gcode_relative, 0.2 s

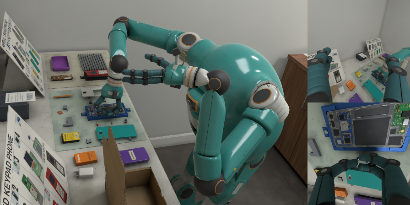R 441 -225 32, 20 1 -98, -96 18 -20, 0, tips 0 -10 129, 12 8 131, -12 5 130. L 460 61 402, 63 -78 -7, -78 -63 1, 126, tips 0 75 145, 12 -74 147, -12 -74 147. Base. Camera 876 842 846, -44 -72 -54, -88 47 10

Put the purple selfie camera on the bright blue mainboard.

T1 G91 G1 X14.3 Y-39.3 Z3.4 A-1.1 B-2.0 C-0.5 S0.0
